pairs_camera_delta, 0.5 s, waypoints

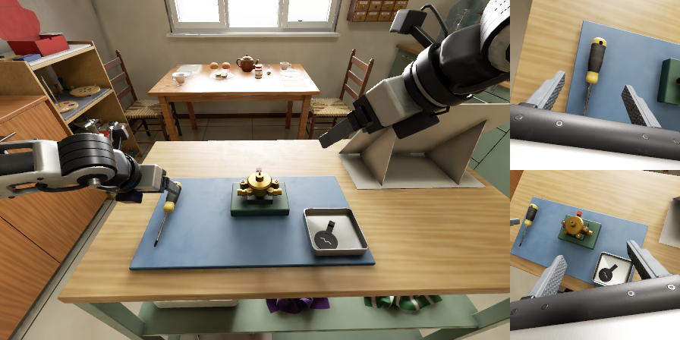R 159 -65 355, -31 26 91, 86 -33 39, 90. L -241 47 500, 0 30 95, 100 -1 1, 85. Base. Head -6 40. Camera 481, 0 -76 -65

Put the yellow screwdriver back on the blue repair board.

R: position x=+0 y=+1 z=+0 rotation rx=+0.0 ry=+0.1 rz=+0.0 | L: position x=+0 y=-33 z=-55 rotation rx=-0.3 ry=+0.0 rz=+0.0 grip=+5 | base forward=+0 left=+0 turn_left=+0.0 | head pan=-0.1 tilt=+0.0
